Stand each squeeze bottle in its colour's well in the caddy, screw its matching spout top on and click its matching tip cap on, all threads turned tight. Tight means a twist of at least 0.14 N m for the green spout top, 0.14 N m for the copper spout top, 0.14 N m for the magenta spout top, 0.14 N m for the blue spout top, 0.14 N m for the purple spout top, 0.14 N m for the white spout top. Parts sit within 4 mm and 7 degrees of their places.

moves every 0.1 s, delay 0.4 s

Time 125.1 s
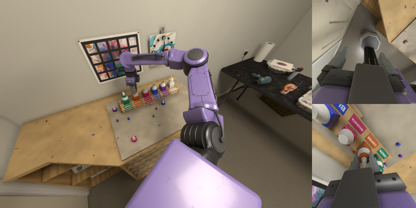C548 R461621387500600500491500400031e537552354 L406566241500600500561500579094e404532160 E448548

R500503500500546500500e498494498
R500503500500565500500
R500503500500572500500
R500503500500573500500
R500503500500574500500
R500502500500574500500e492484493
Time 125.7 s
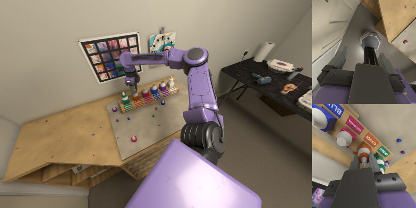C548 R461621387500600500473500404031e536551353 L406566241500600500561500579094e404532160 E448548

R500502500500575500500
R500502500500574500500
R500502500500574500500
R500502500500574500500e485480489
R500502500500574500500
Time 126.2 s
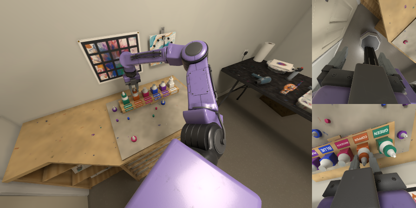C548 R461621387500600500404500472031e534545351 L406566241500600500561500579094e404532160 E448548

R500502500500575500500
R500502500500575500500
R500502500500575500500e479483485
R500502500500574500500
R500502500500574500500
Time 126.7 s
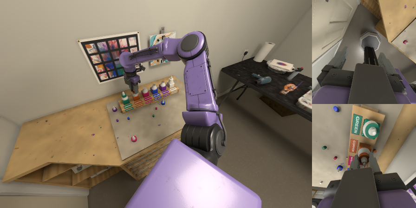C548 R461621387500600500427500569031e529537347 L406566241500600500561500579094e404532160 E448548

R500502500500574500500
R500501500500574500500
R500501500500574500500
R500501500500574500500e474492482
R500501500500574500500
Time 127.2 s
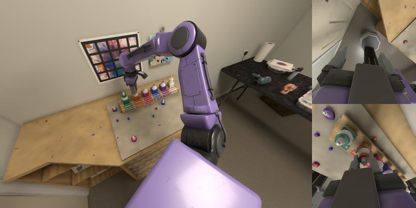C548 R461621387500600500523500597031e521530340 L406566241500600500561500579094e404532160 E448548

R500501500500574500500
R500501500500574500500
R500501500500574500500
R500501500500573500500
R500501500500573500500
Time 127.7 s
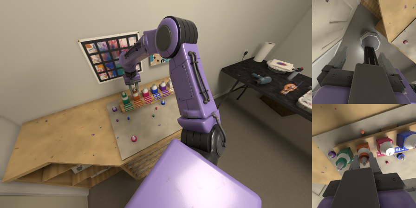C548 R461621387500600500596500529031e510525332 L406566241500600500561500579094e405532160 E448548

R500501500500569500500
R500501500500550500500
R499501500500528500512
hold
hold
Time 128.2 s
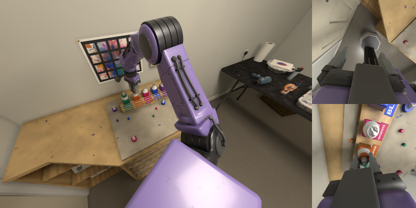C548 R461621387500600500574500432031e499524325 L406566241500600500561500579094e405532160 E448548

R500499500
hold
hold
hold
hold
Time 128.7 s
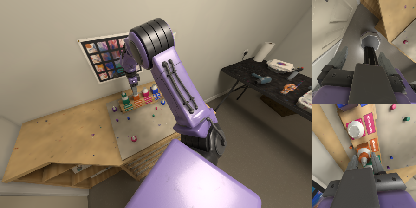C548 R461621387500600500537500407043e495525322 L406566241500600500561500579094e405532160 E448548

R500500500500478500500
R500500500500455500500e516497511
R500500500500437500500
R501500500500431500500
R501500500500429500500
R500500500500429500500
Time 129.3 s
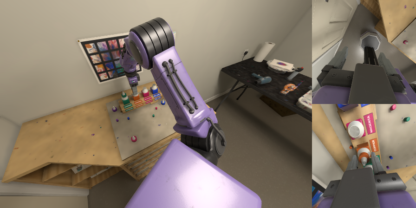C548 R461621387500600500541500409043e495525322 L406566241500600500561500579094e405532160 E448548

R500500500500429500500
R500500500500429500500e527505520
R500500500500429500500
R500500500500429500500
R500500500500429500500
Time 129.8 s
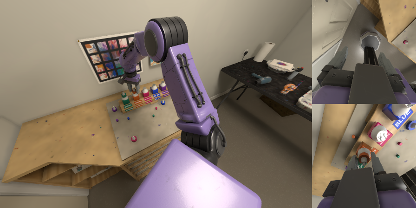C548 R461621387500600500598500479043e504524328 L406566241500600500561500579094e405532160 E448548

R500500500500429500500
R500499500500429500500
R500500500500429499500e524516519
R500500500500429499500
R500500501500429500500
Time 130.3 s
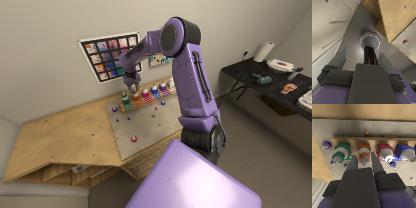C548 R461621387500600500569500572043e515527336 L406566241500600500561500579094e404532160 E448548

R500500501500429500500
R500500500500429500500
R500500500500429500500
R500499500500429500500e516521513
R500500500500429500500
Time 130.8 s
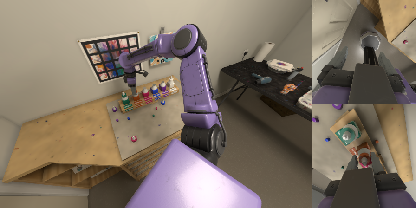C548 R461622387501600500476500597043e525533343 L406567241500600500561500579094e404532160 E448548

R500500500500429500500
R500500500500429500500
R500500500500432500500
R500500500500451500500
R500500500500473500500
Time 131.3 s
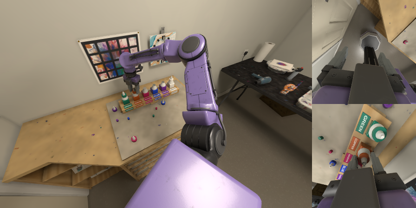C548 R461621387500600500405500531043e531541349 L406567241500600500561500579094e405532160 E448548

hold
R500499500500498500460
R500500500500500500460
R500500500500500500469
hold
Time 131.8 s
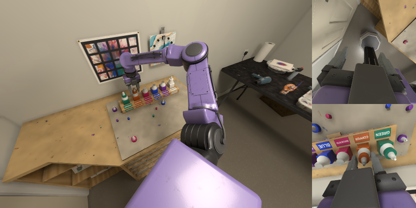C548 R461622387500600500412500452043e535547351 L406566241500600500561500579094e405532160 E448548

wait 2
R500500500500523500500e498498499
R500500500500546500500
R500500500500565500500
R500500500500570500500
R500500500500572500500e488482491
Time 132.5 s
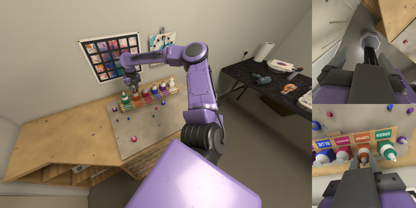C548 R461622387500600500414500450031e535547352 L406566241500600500561500579094e404532160 E448548

R500500500500572500500
R500500500500573500500
R500500500500573500500
R500500500500573500500
R499500500501573500500e481482485
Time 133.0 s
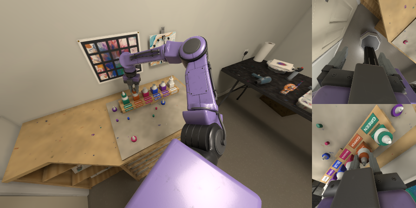C548 R461621387500600500404500526031e531541349 L406566241500600500561500579094e405532160 E448548

R499500500501572500500
R499500500501572500500
R500501500500572500500
R500501500500573500500
R500501500500573500500
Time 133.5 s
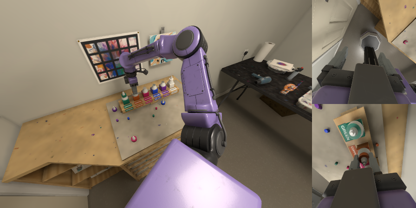C548 R461622387500600500473500596031e525533344 L406566241500600500561500579094e405532160 E448548

R500501500501573500500e476490482
R500501500501572500500
R500501500500572500500
R500501500500572500500
R500501500500573500500
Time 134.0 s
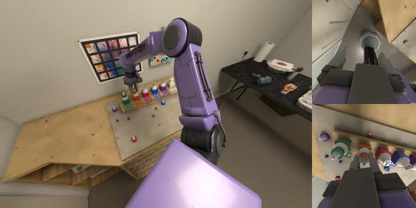C548 R461622387500600500569500572031e515527336 L406566241500600500561500579094e405532160 E448548

R500501500500573499500
R500501500500573499500
R500501500500572499500
R500501500500568500500
R500500500500549500500
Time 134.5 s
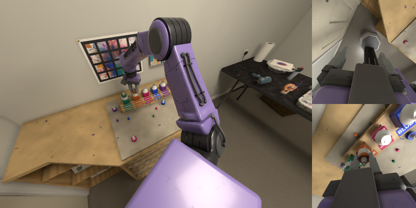C548 R461622387500600500599500489031e505524329 L406566241500600500561500579094e405532160 E448548

R500500500500527500512
R500500500500510499500
hold
hold
hold
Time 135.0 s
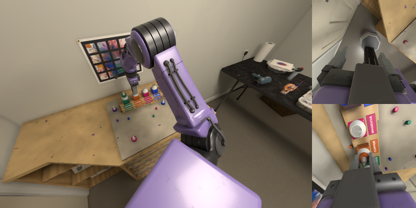C548 R461622387500600500537500407031e495525322 L406566241500600500561500579094e405532160 E448548

hold
R500500500500479500500
R500500500500458500500
R500500500500441500500
R501500500500436500500e524496516
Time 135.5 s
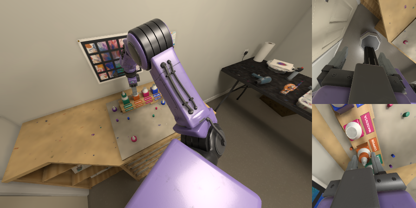C548 R461622387501600500529500404043e494525322 L406566241500600500561500579094e405532160 E448548

R500500500500435500500
R500500500500434500500
R500499500500434500500
R500499500500437500500
R500500500499455500500
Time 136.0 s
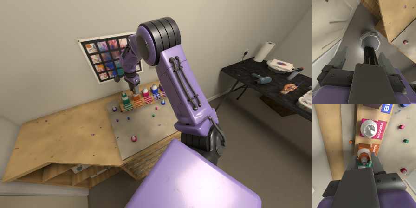C548 R461622387501600500580500440043e499525325 L406566241500600500561500579094e405532160 E448548

R500500500499475500500
hold
R500500500500498500460
R500500500500500500460
R500500500500500500460
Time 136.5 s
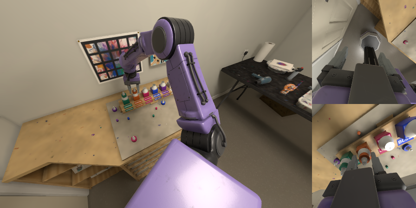C548 R461622387500600500598500519043e508525331 L406566241500600500561500579094e405532160 E448548

hold
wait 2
R500500499501523500500
R500500499501545500500
R500500499501563500500
R500500500500568500500
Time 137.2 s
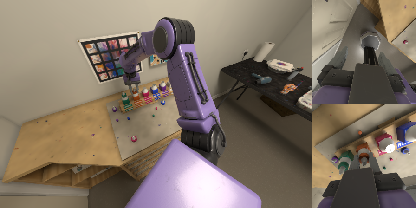C548 R461622387500600500597500523031e509525332 L406566241500600500561500579094e405532160 E448548

R500500500500570500500
R500500500500570500500
R500500500500570500500
R500500500500570500500
R500500500500570500500
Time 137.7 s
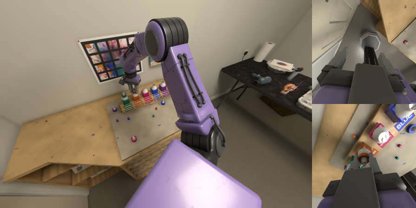C548 R461622387500600500594500466031e503524328 L406566241500600500561500579094e405532160 E448548

R500500499500567500500
R500500499500548500500
R500500499500527499500
hold
hold
